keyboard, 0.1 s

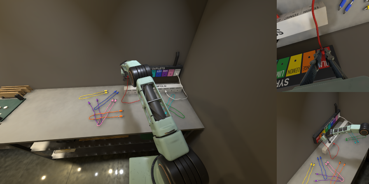R -115 572 842, -4 78 63, -100 0 -6, 14. Base. Head -4 44. Camera 756, 0 69 72, 100 0 0

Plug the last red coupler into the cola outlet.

> r1 w4 x14
